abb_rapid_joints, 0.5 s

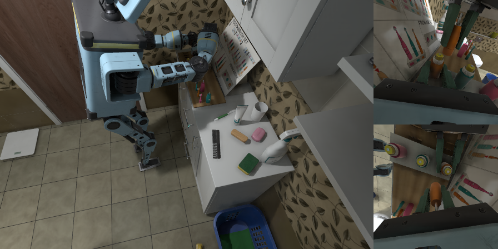R joints 93 1 -74 61 -111 95 -55, 560 9 112, 2 0 -100, 93 36 2, 26. L joints 56 12 -23 56 -79 74 -88, 581 59 60, 7 -98 -21, -100 -7 -1, 27. Torso joints 474. Base. Camera 11 -904 974, 23 50 -84, 92 -39 1
T_ROB_R: MoveAbsJ [92.7,1.2,-73.9,60.7,-111.5,95.5,-54.6], vmax, fine, tool0;
T_ROB_R: g_MoveTo 26.3;
T_ROB_L: MoveAbsJ [55.8,12.3,-23.4,55.8,-78.7,74.3,-87.8], vmax, fine, tool0;
T_ROB_L: g_MoveTo 26.9;
Set_torso [474.1];
Set_base [0.0,0.0,0.0];

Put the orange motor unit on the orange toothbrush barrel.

T_ROB_R: MoveAbsJ [100.3,-8.6,-75.6,43.8,-107.2,94.7,-110.6], vmax, fine, tool0;
T_ROB_R: g_MoveTo 0.0;
T_ROB_L: MoveAbsJ [55.9,12.4,-23.3,56.3,-78.8,74.3,-87.4], vmax, fine, tool0;
T_ROB_L: g_MoveTo 0.0;
Set_torso [473.0];
Set_base [0.0,0.2,0.0];
